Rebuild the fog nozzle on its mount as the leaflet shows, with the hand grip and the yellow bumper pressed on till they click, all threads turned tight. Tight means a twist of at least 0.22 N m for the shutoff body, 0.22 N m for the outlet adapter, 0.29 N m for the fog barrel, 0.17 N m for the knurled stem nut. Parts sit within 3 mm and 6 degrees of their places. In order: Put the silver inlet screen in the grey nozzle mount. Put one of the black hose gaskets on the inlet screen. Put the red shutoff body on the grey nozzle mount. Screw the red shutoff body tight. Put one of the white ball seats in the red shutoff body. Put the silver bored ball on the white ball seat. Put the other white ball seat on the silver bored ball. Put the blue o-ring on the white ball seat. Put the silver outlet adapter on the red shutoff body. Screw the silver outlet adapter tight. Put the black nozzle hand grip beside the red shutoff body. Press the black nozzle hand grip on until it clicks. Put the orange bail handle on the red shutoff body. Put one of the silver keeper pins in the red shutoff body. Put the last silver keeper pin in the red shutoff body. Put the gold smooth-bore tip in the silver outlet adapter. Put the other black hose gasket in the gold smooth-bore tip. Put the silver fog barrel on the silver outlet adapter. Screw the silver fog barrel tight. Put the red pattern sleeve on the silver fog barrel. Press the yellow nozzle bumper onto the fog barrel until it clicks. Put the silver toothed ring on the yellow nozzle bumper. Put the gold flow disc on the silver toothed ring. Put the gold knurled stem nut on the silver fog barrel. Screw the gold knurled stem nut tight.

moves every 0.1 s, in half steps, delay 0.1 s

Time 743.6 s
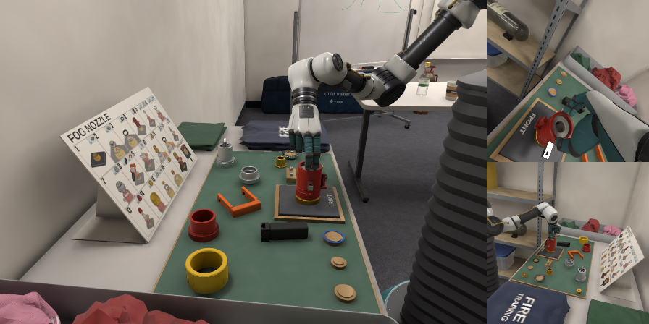C525 R540586441502600497488497401053t515512624i524581626m507581625r490542557l478541551e607554505

Rr500499504l500499503
Rr500500503l501499505
Rr500500502
Rr500500502l501500504
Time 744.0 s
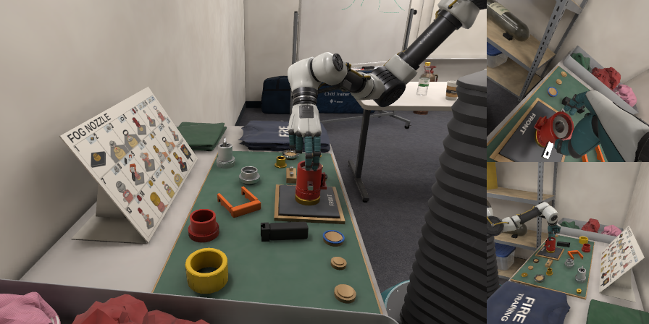C525 R540586441502600497488497401056t515511624i524582626m507582625r490540562l479539557e607554505

Rr500500502l500500502
Rr500500502
R503486495r500500502
R506468483
R511464457502500500500t500497500i500503500m500503500
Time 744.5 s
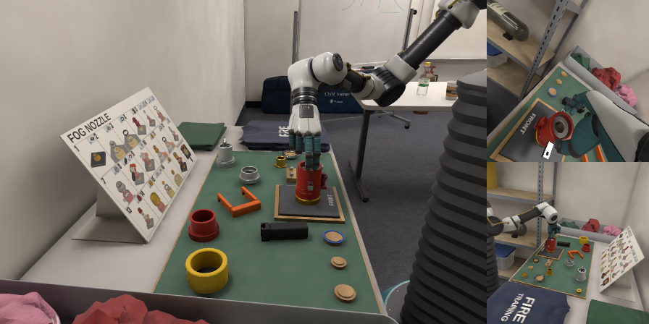C525 R540585440502600497488497401056t515511624i524582626m507582625r490540565l479539560e607554504

R516478424
R522502398502502500500
R523522390
R523542394502500502500
